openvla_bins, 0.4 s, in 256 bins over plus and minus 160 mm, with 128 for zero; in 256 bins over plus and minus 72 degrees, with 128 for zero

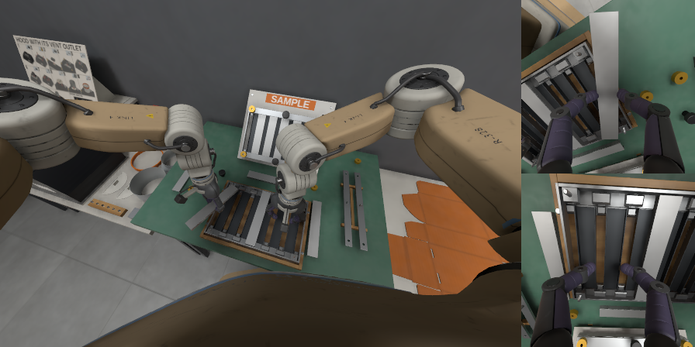R 74 144 558, 0 59 81, -96 -23 16, 37, tips 0 -27 146, 0 27 146. L -158 102 578, -4 62 78, -75 -54 39, 25, tips 0 21 145, 0 -21 146. Base. Camera 599, 0 -59 -81

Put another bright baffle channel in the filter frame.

164 131 122 128 127 127 77 128 128 128 128 128 128 169 130 132 127 106 100 21 128 128 128 128 128 128 128 128 128
